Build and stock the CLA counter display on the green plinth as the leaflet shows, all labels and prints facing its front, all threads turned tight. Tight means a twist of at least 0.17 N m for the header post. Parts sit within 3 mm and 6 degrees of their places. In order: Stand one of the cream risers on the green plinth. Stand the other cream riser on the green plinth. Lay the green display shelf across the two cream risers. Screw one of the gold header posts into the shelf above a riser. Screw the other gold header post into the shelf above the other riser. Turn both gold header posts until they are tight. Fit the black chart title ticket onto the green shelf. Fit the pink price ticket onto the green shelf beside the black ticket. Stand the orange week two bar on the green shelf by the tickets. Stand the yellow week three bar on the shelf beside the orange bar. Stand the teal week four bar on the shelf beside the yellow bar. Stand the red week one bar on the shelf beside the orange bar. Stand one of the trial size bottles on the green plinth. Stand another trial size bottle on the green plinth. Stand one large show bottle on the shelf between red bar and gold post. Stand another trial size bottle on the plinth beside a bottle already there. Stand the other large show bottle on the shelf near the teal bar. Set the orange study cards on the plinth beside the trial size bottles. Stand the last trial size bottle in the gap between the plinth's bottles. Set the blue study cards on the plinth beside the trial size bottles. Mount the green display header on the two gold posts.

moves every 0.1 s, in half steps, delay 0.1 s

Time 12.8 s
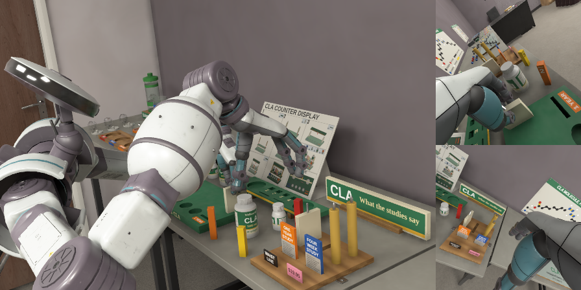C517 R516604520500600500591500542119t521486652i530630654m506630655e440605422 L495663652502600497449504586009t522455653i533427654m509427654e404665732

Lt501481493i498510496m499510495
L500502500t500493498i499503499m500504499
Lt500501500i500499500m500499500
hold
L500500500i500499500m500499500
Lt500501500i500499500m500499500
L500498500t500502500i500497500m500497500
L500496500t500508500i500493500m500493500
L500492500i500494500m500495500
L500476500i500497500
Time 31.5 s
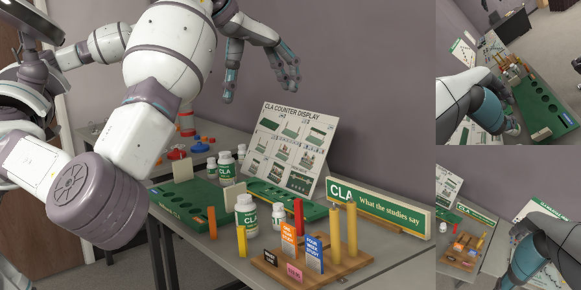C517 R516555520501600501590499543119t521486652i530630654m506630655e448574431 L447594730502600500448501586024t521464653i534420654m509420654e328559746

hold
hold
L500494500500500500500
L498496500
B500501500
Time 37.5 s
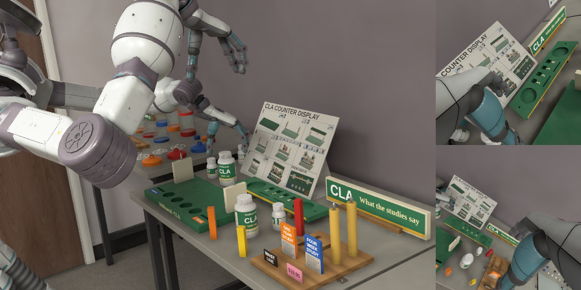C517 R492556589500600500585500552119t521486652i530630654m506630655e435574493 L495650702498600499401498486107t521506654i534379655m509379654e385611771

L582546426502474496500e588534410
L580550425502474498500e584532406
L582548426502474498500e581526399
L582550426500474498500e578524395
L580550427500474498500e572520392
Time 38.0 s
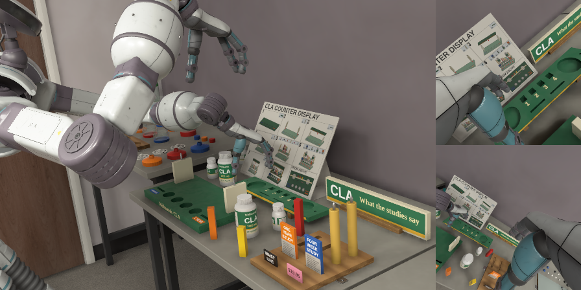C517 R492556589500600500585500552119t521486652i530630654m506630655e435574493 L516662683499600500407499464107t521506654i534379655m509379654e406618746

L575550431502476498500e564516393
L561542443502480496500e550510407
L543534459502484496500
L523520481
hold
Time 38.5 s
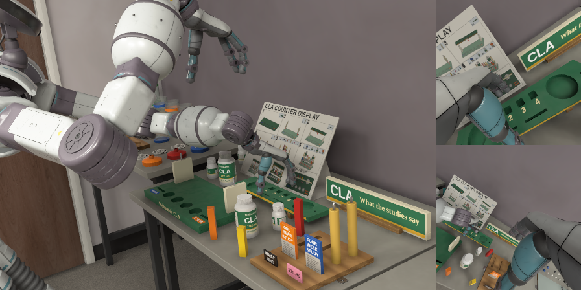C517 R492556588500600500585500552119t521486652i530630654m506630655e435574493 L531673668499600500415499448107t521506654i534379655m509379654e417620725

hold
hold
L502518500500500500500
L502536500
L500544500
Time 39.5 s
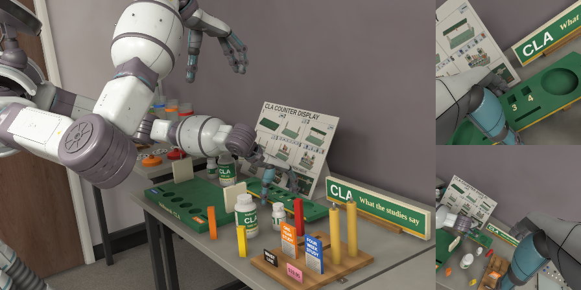C517 R492556589500600501585499552119t521486652i530630654m506630655e434574493 L532681669500600500415500448107t521506654i534379655m509379654e416624724

Li500502500m500502500
Lt500496500i500505500m500505500
Li500505500m500505500
Li500505500m500505500
Lt500497499i500505500m500505500
Lt500497500i500505500m500505500
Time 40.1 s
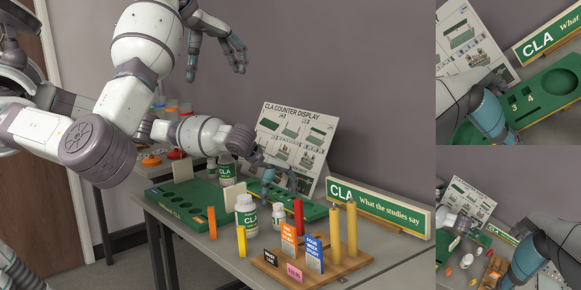C517 R492556589500600500585500552119t521486652i530630654m506630655e434574493 L532681669500600500415500448093t521500653i533387655m509387654e416624724

Lt500496500i500505500m500505500
Lt500495500i500505500m501505500
Li500499500m501505500
Lt500495500i500503500m500502500
Lt500484501i500509500m499507499
Lt501472500i499514500m499513499
L500496500t501470499i499515500m500515498
L500476500t502469498i499516500m500516498
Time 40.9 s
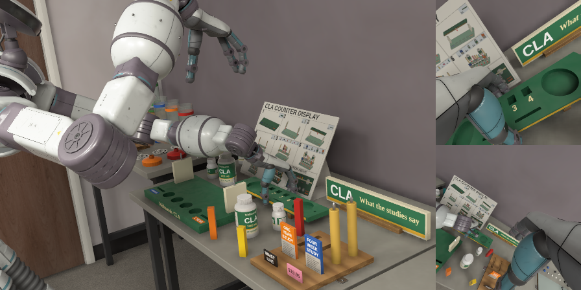C517 R492556589500600500585500552119t521486652i530630654m506630655e434574493 L532681669500600500415500448085t521496654i534391654m509391654e416624724

L498450500e508476513
L492418503e509464521
L481404508t501469498e506464529
L466396512e497468538
L449404518e490472547
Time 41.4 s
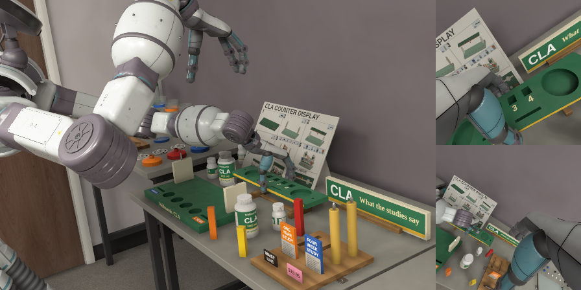C517 R492556588500600501585499552119t521486652i530630654m506630655e434574493 L529665670500600500415500447084t522496654i534391655m509391654e416617730

L434414526e479476556
L422428529e470484561
L409444531e462492564
L403456534e456498565
L399470538e447502566
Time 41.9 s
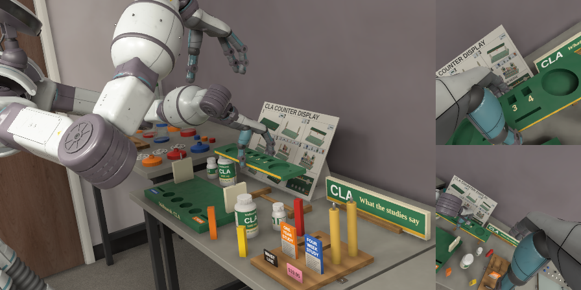C517 R492556589500600501585499552119t521486652i530630654m506630655e434574493 L511646676501600500415501448084t522496654i534391655m509391654e408614746

L396482540e444504564
L396492540e438506563
L397500538e434508558
L399510536e433510554
L407518533e433510550
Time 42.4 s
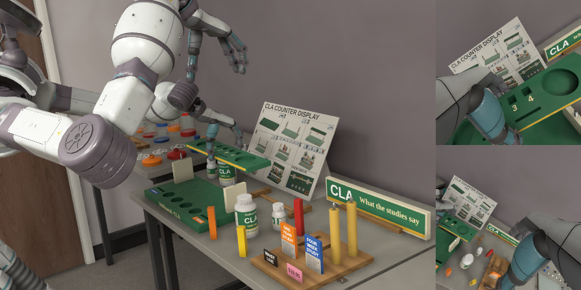C517 R492556589500600501585499552119t521486652i530630654m506630655e434574493 L485643686501600500415501448084t522496654i534391655m509391654e391616763

L430526526
L456526517
L479520507
hold
hold
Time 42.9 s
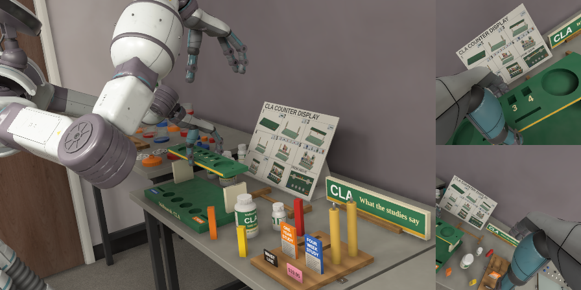C517 R492556589500600501585500552119t521486652i530630654m506630655e434574493 L472648691500600500415500448084t522496654i534391655m509391654e382618768

hold
L498506500
L498512500
L500514500
L502508500
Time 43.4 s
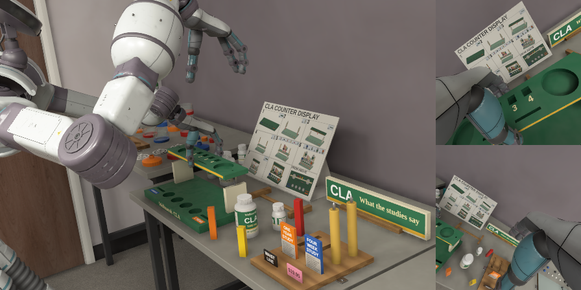C517 R492556589500600500585500552119t521486652i530630654m506630655e435574493 L471650691499600500415500448084t522496654i534391655m509391654e382619768

L500508500
L500510500
hold
hold
hold
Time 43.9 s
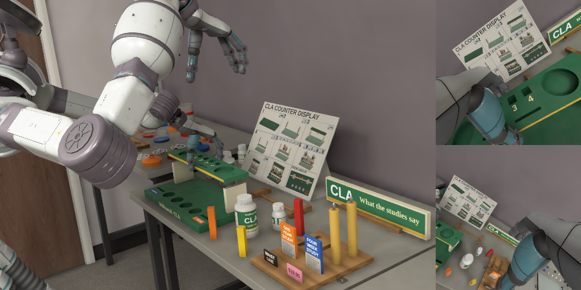C517 R492556589500600500585500552119t521486652i530630654m506630655e435574493 L472652691500600500415500448084t522496654i534391655m509391654e381620768

L498510500
L498522500
L500530500
L500526500e494504501
L500516500
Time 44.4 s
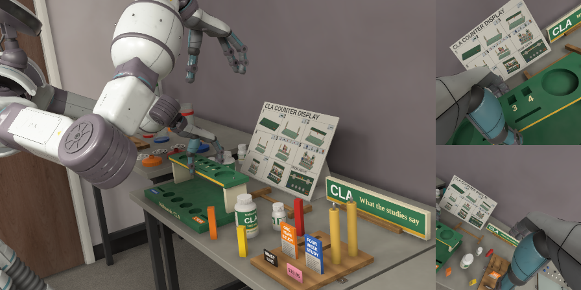C517 R492556589500600500585500552119t521486652i530630654m506630655e434574493 L472657691499600500415499448084t522496654i534391655m509391654e380622767

hold
hold
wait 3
Ri502500500m501500500
Ri503500500m502500500
Ri503500500m503500500
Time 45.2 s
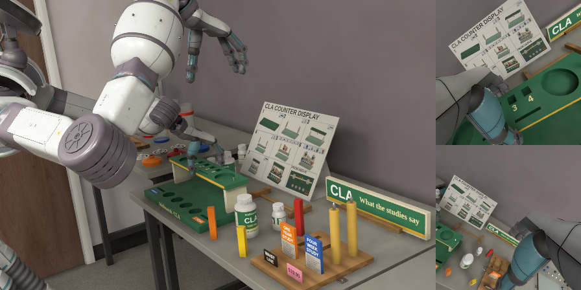C517 R492556589500600500585500552119t521486652i532629654m507630655e434574493 L472658691500600500415500448084t522496654i534391655m509391654e380622768

hold
hold
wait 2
R517518494500492500500t500501500i500496501m500498500 L500502500t501477500i499512500m499512499
R534538486500484500500t500505501i500492501m500495500 Lt500492500i500504500m500504500
R554562474500476500500t500508501i500490500m500492500 Lt500501500i500499500m500499500
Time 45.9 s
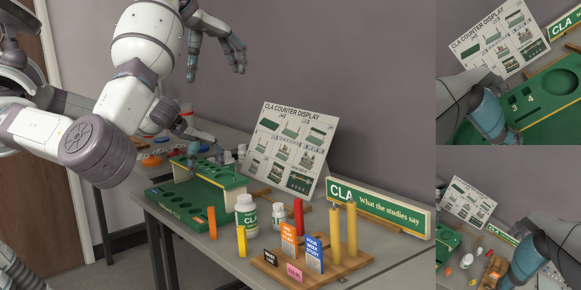C517 R494558588500600500583500555119t521487652i533627654m509629654e433576492 L472658691500600500415500448084t522496654i534391655m509391654e380622768

R564574470500472500500t500510501i500490500m500490500
R573584467500468500500t500510500i500490500m500489500 L500500500i500499500m500499500
R574584469500468500500t500510500i500490500m500489500 L500498500t500500501i500499500
R574584469500466500500t500510500i500490500m500489500 L500496500t500502500i500497500m500497500
R572584469500466500500t500511500i501490500m500490500 L500492500t500505500i500493500m500493500
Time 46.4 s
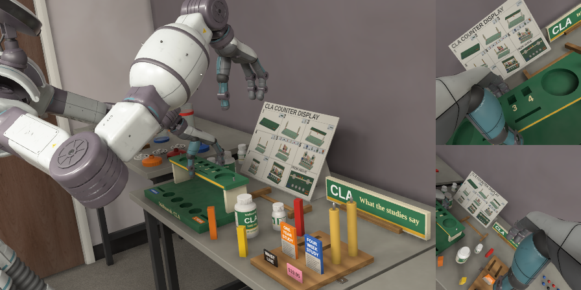C517 R511578580500600500566500575088t522503653i533609655m509613654e430585490 L472658691500600500415500448089t522498654i534389655m509389654e380622768

R573584467500468500500t500511500i501489500m500490500 L500476500t500504500i500495500
R573584467500468498500t500511500i500489500m500489500 L500456502t500501500m500497500
R574586469500468498500t500511500i500489500m500489500 L497430506
R574586469500468500500t500510500i500494500m500489500e528524536 L490416515500502500500e510460517
R572586469498468500500t500509500i500495500m500494500 L474420543500508500500e477452541
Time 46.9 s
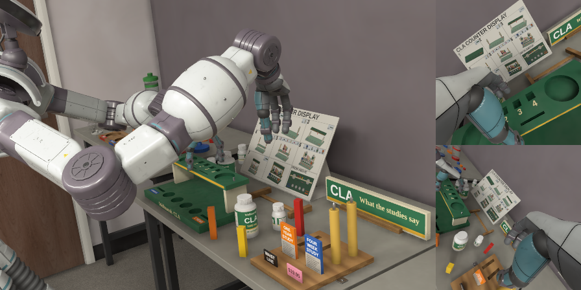C517 R530600572500600501541499591053t522520653i534592655m509595655e435593497 L471647692500600500415500448098t522501654i534383655m509383654e382617769

R572582469498468498500t500507500i500496500m500495500 L457438569500512502500e438452561
R570584472498466498500t500502500m500496500 L447452586500514502500e411454570
R570582472498468498500t500498500i500499500m501500500 L444458592500514500500e397452570
R568584472498468500500t500504499i500497499m500497499 L442462592500514500500e387450567
R566582472498470500500t500501500i500499500m500499500 L443464590500514502500e381446562
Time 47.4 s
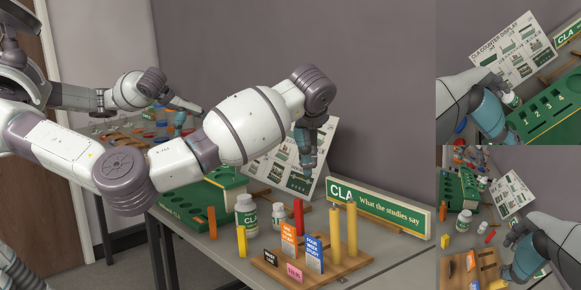C517 R548621564500600502513498599042t522526653i534587655m509589654e447596513 L460632710500600501410500457098t522501654i534383655m509383654e360605786

R555568477498476500500t500502500i500499500 L444464590498514502500e376440555
R538552485496484498500t500507499i499497500m500497499 L444468592498514502500
R519526492496492498500t500501500i499500500m500499500 L442468592498516500500
R504506497i500502500 L440468591500516500500
Rm500501501 L440466591500514500500
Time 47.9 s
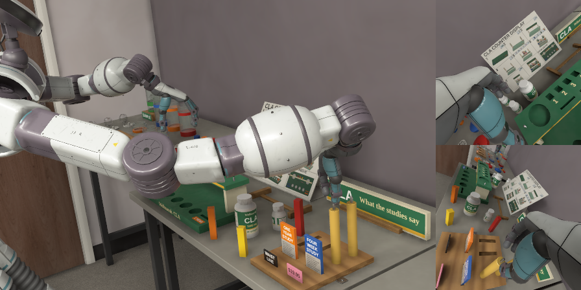C517 R558635560499600502497498600034t522531653i533585654m509586654e455594526 L446624733500600500405500470098t522501654i534383655m509383654e328589797

L442468592498514500500
L444472594498514500500
L444472594498514502500
L444472594500514502500
L442472592500516500500
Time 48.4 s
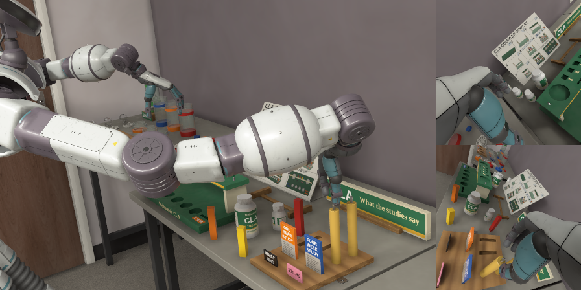C517 R558635559500600501497499600038t521529653i534587654m509587655e454594525 L431616757500600500402500483098t522501654i534383655m509383654e296568797

L442474592498516500500
L442472594498514500500e413436469
L442474594500514500500
L444476594500514500500
L444480590500514500500
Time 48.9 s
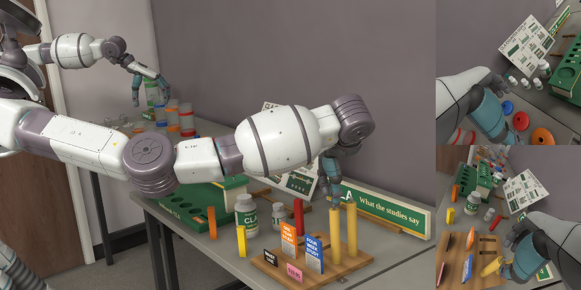C517 R558635559500600501497499600038t521529653i534587654m509587655e454594525 L416609781500600501400500496098t522501654i534383655m509383654e275551789

L449484582500514502500
L457490567500510502500
L470496549500508500500
L485500526500504500500
hold
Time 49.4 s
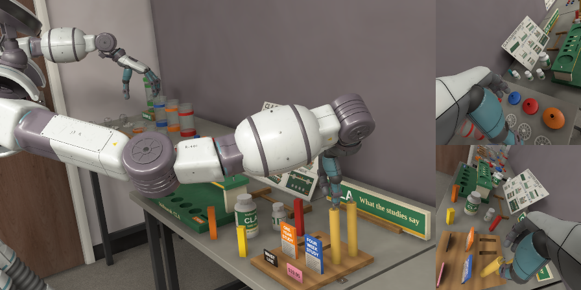C517 R558635559500600501497499600038t521529653i534587654m509587655e454594525 L405606798501600500400501506098t522501654i534383655m509383654e268547785

hold
hold
R500518500
R500538500
R500556502
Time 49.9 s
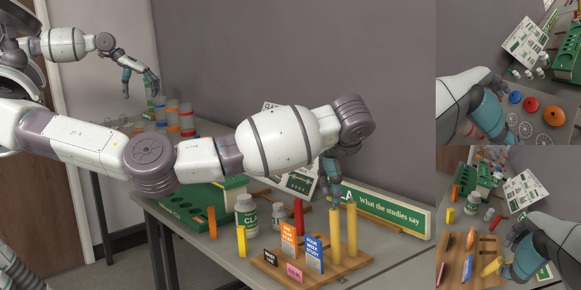C517 R558637559500600501497499600038t521529653i534587654m509587655e454596526 L405606798500600500400500506098t522501654i534383655m509383654e268547785

R502558500
R502550500
R502536500
R500520500
hold
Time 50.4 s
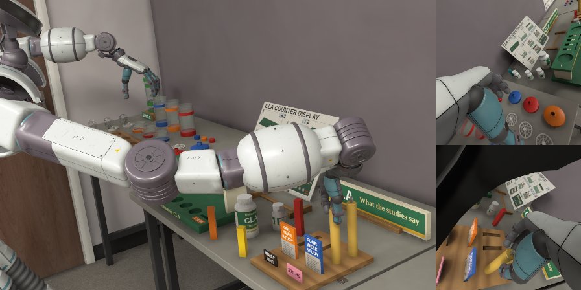C517 R559649560500600501497499600038t521529653i534587654m509587655e454600528 L405606798500600500400500506098t522501654i534383655m509383654e268547785

hold
hold
Rt500501500i500499500m500498500
Rt500505500i500496500m500495500
Rm500495500
Rt500504500i500496500m500495500
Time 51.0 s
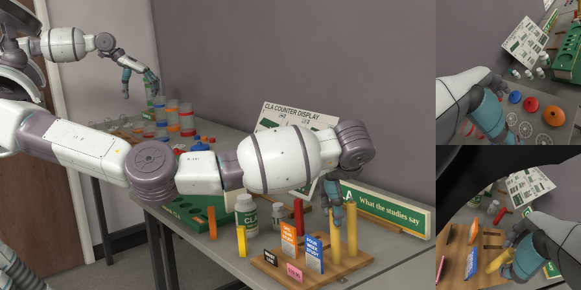C517 R559649560500600501497499600032t522532653i534585654m509584655e454600527 L405606798500600500400500506098t522501654i534383655m509383654e268547785

Rt500503500i500496500m500495500
Rt500503500i500496500m500495500
Rt500503500i500496500m500494500
Rt500504500i500496500m500494500
Rt500504500i500496500m500494500
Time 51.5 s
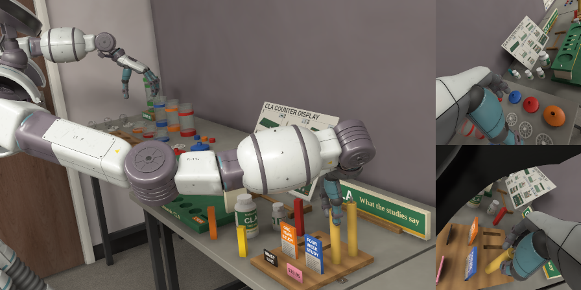C517 R559649560500600501497499600021t522536653i534579654m509576655e454600527 L405606798500600500400500506098t522501654i534383655m509383654e268547785

Rt500499500i500496500m500500499
Ri500495500
Rt500503499i500500499m500497499
Rt501514497i499497499m500492498
Rt501520495i499495498m499490497
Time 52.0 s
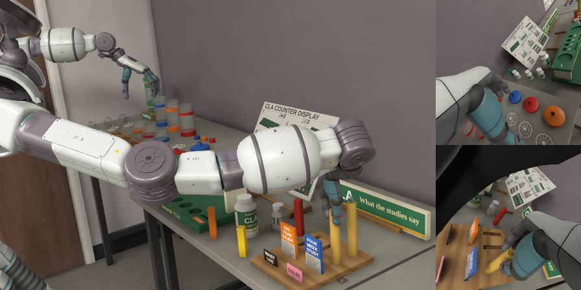C517 R559649560500600501497499600018t522536653i534575654m509574655e454600527 L405606798500600500400500506098t522501654i534383655m509383654e268547785

R500496500t501521494i499492498m499489496
R500474502t501521494i499491497m499488495
R497446506i498490497
R485422522t501523492m499487494
R469416542t501524492i498489496m499486494e486488468
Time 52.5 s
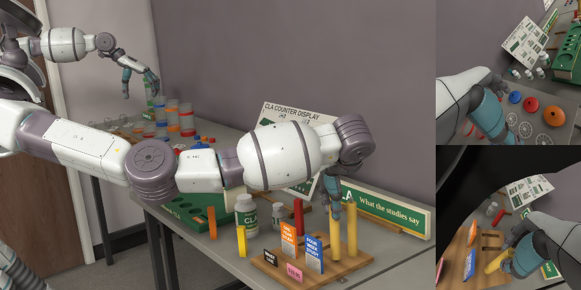C517 R558642560500600501497499600015t522539653i534575654m509573655e453598525 L406606798500600500400500506098t522501654i534383655m509383654e268547785

R453424567t502527491i498487496m499485493 Le500508502
R445438582t502528490i498487495m499484492
R440454591
R438458593
R436466595
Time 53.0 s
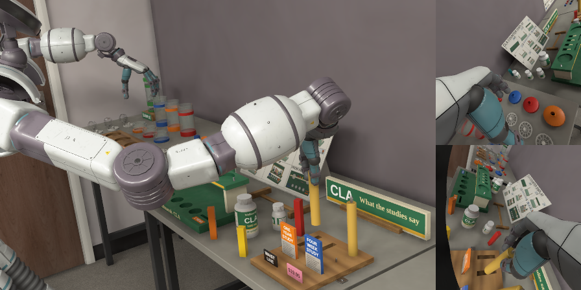C517 R546626579500600500497500600014t522539653i534574654m508573655e449600518 L405606798500600500400500506098t522501654i534383655m509383654e268548785

R436470597e495512495
R435474599e498510500
R435474599e501510506
R435478601e504512515
R435482599
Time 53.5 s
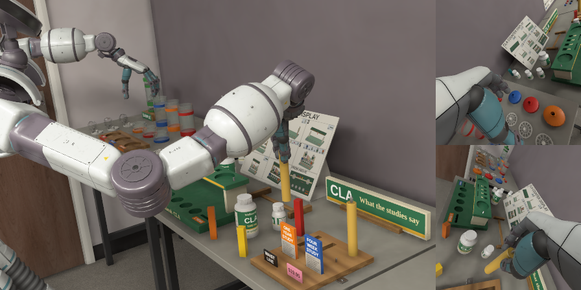C517 R530618604500600500497500600014t522539653i534575654m508573655e448603519 L405606798500600500400500506098t522501654i534383655m509383654e268548785

R435484599 L500500500
R433484599
R433484601
R435486601
R435488601e517506540
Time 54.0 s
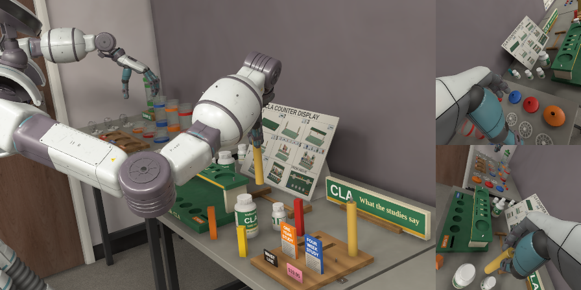C517 R513614629500600500497500600014t522539653i534574654m508573655e452606527 L405606798500600500400500506098t522501654i534383655m509383654e268548785

R435490599e519504543
R433490599e518504549
R433492599
R435490599
R435494599
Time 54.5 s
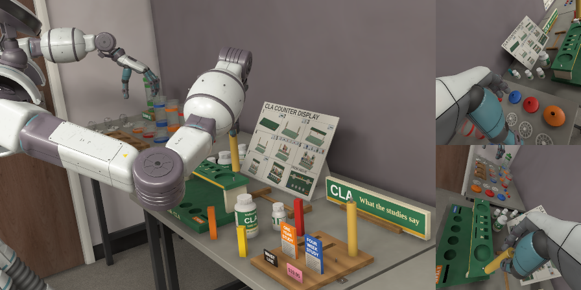C517 R496611655500600500497500600014t522539653i534574654m508573655e456607540 L405606798500600500400500506098t522501654i534383655m509383654e268548786

R435494601t501528490
R433494601
R433496599
R433498599
R433500599e512500578
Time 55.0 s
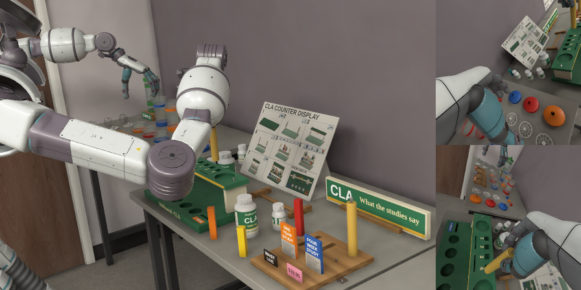C517 R480611681500600500497500600014t522539653i534574654m508573655e461609560 L405606798500600500400500506098t522501654i534383655m509383654e268548786

R433500599e510498580
R435500599e508498584
R435502601
R435506601
R435506599
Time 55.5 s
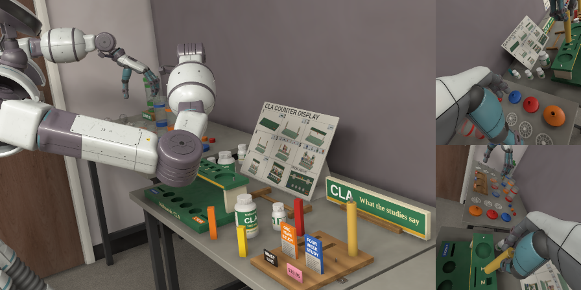C517 R463611707500600499497501600014t522539653i534574654m508573655e463608582 L405606798500600500400500506098t522501654i534383655m509383654e268548785

R436512595502500500500
R441516587
R453522567
R470524545
R485518522
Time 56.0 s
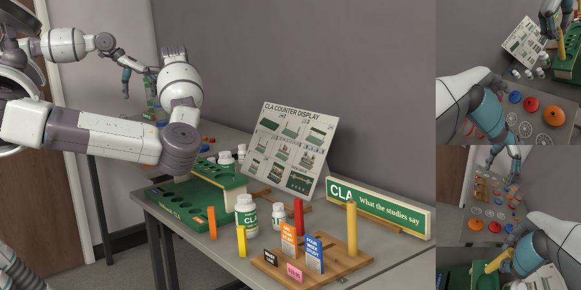C517 R449615728500600499497501600014t522539653i534574654m508573655e460610600 L405606799500600500400500506098t522501654i534383655m509383654e268548786

hold
Rt500528490m499484492
hold
hold
R504502500
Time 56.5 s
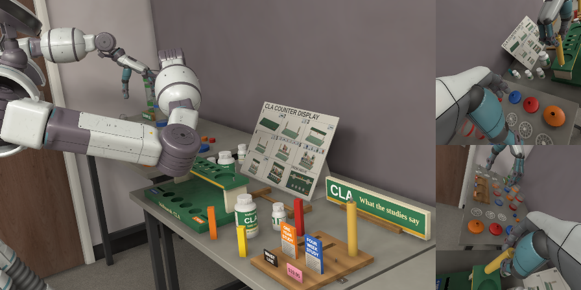C517 R448617730500600500497500600014t522539653i534574654m508573655e459611601 L405606798500600500400500506098t522501654i534383655m509383654e268548785

R506504501500500498500
R504508500
R500508500
R500510500
R500510500
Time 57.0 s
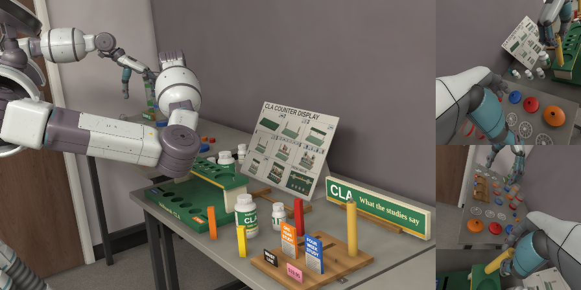C517 R448619730501600500497500600014t522539653i534574654m508573655e459611601 L405606798500600500400500506098t522501654i534383655m509383654e268548785

R500508500
hold
hold
R500496500
R500486500
R500484502
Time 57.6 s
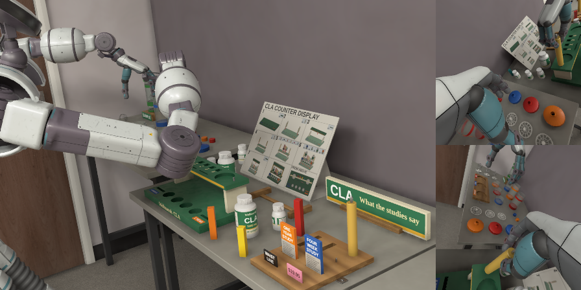C517 R448618730501600500497500600014t522539653i534574654m508573655e459611601 L405606798500600500400500506098t522501654i534383655m509383654e268548785

hold
Rt500527490i498488496m500483491
hold
hold
R500502500
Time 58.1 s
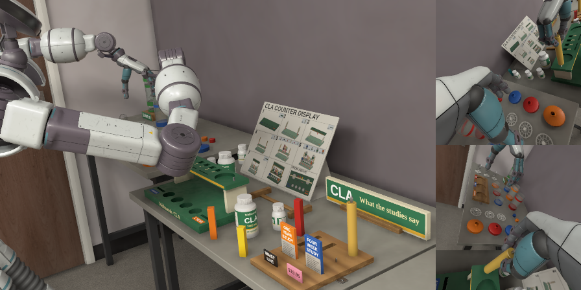C517 R448617730501600500497500600014t522539653i534574654m509573655e459610601 L405606798500600500400500506098t522501654i534383655m509383654e268548785

R500506500
R498508500
R500508500
R500510500
R500512500
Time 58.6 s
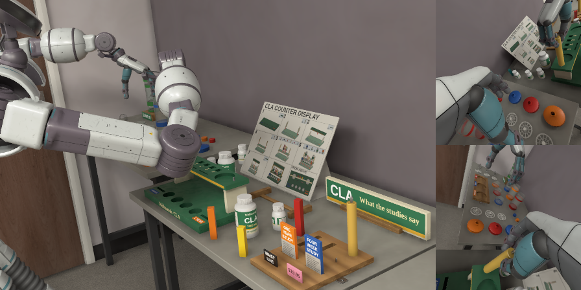C517 R448618730501600500497500600014t522539653i534574654m510573655e459611601 L405606798500600500400500506098t522501654i534383655m509383654e268548785

hold
R500508500
hold
hold
R500496500
R500486500e506484501
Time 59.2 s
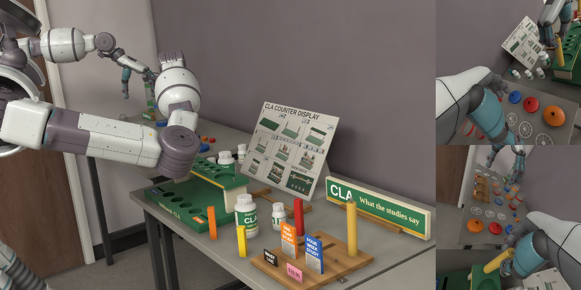C517 R448619730501600500497500600014t522539653i534574654m510573655e459612601 L405606798500600500400500506098t522501654i534383655m509383654e268548785

R500486500
hold
hold
R500498500
hold
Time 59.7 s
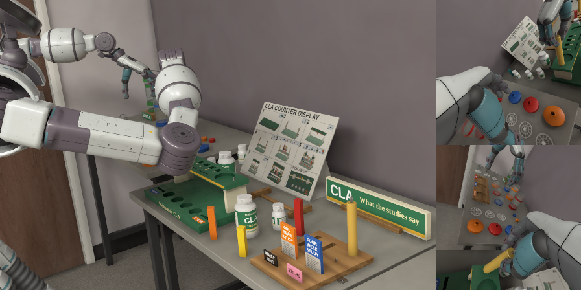C517 R448617730501600500497500600014t522539653i534574654m510573655e460610601 L405606798500600500400500506098t522501654i534383655m509383654e268548785

Rt501528490i497489496
R500502500
R500504500499500496500
R500506500499500494500
R500506500
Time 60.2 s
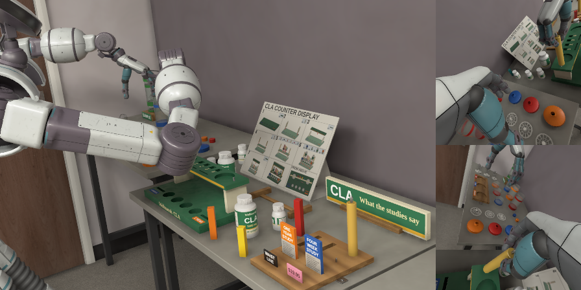C517 R448618730502600500497500600014t522539653i534574654m510573655e460609601 L405606798500600500400500506098t522501654i534383655m509383654e268548785

R500510500
R500512500
R500510500
hold
hold
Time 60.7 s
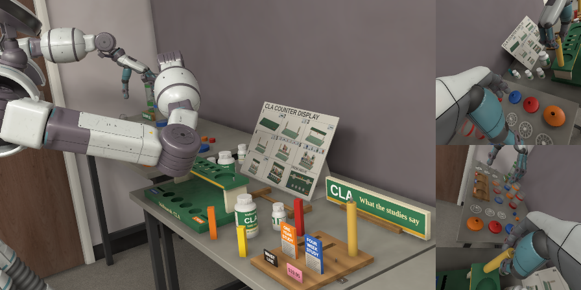C517 R448620730503600500497500600014t522539653i533574654m510573655e459611600 L405606798500600500400500506098t522501654i534383655m509383654e268548785

hold
R500504500
R500508500
hold
Rm498482490
hold
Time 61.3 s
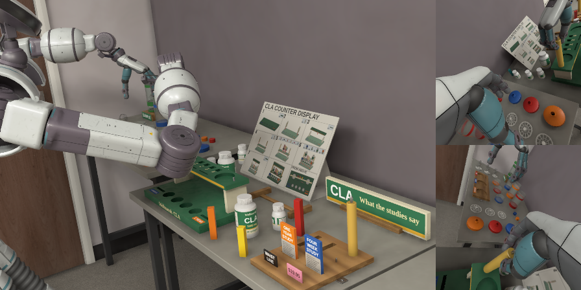C517 R448621730503600500497500600014t522539653i533574654m510573655e459611600 L405606798500600500400500506098t522501654i534383655m509383654e268548785

hold
R500500500502538500500
R500502500502576500500
R500502500502598500500
R500500500502604500500
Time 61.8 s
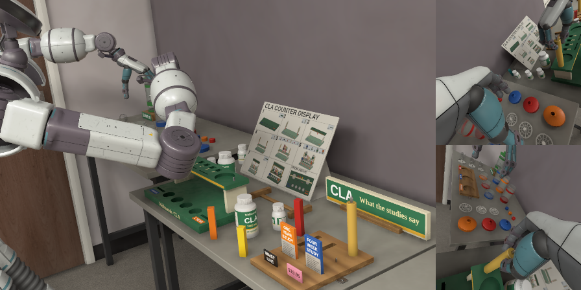C517 R448621730503600500530500595014t522539653i533574654m509573655e458613602 L405606798500600500400500506098t522501654i534383655m509383654e268548785

R498500502502606500500
R498500504502602500500
R498500502500586498500e476498576
R500500500498566498500e489480557
R500498500498554498500e507446541
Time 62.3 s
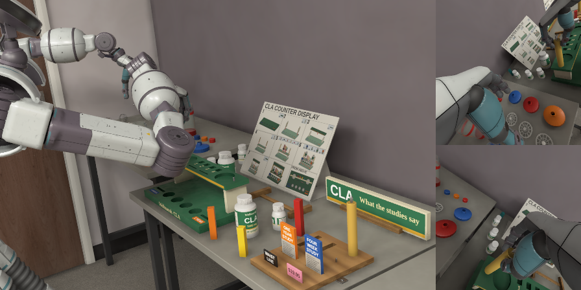C517 R448621730501600500591499542014t522539653i533574654m509573654e453614618 L405606798500600500400500506098t522501654i534383655m509383654e268548785

R498500502500552500500e529394528
R498500502500554500500e539346523
R500500502498554500500e531332528
R500500502498556502500e511346538
R500500502500562502500e494358546
